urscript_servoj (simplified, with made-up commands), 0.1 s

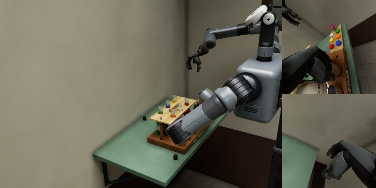R joints 101 98 -105 104 -99 50 -134, 569 -347 266, 0 0 -100, 97 -23 0, 50, tips 16 13 124, 27 80 125, 6 80 124, -13 40 66. L joints 40 42 -81 131 11 -68 40, 381 -51 86, 19 11 -98, -53 85 -1, 35, tips 16 -20 124, 26 -72 125, 6 -72 125, -14 -43 56. Torso joints 707. Base. Camera -300 1356 960, 56 -72 -41, -81 -59 -5
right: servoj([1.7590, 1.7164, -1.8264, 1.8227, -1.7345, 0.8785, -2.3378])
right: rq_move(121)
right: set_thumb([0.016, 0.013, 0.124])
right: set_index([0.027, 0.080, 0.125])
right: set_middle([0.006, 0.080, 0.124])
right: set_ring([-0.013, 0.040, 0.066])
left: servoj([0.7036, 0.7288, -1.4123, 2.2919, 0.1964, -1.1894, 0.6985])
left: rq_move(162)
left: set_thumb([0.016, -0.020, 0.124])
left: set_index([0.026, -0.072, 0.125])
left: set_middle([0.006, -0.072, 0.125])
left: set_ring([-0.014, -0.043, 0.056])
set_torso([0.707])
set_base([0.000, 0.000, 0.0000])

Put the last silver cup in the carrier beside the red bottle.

right: rq_move(122)
right: set_middle([0.006, 0.079, 0.124])
right: set_ring([-0.013, 0.040, 0.067])
left: servoj([0.6907, 0.7245, -1.4226, 2.2706, 0.1771, -1.1696, 0.6986])
left: rq_move(201)
left: set_thumb([0.018, -0.034, 0.121])
left: set_index([0.026, -0.066, 0.124])
left: set_middle([0.006, -0.065, 0.123])
left: set_ring([-0.013, -0.042, 0.057])
set_base([0.000, 0.000, 0.0001])
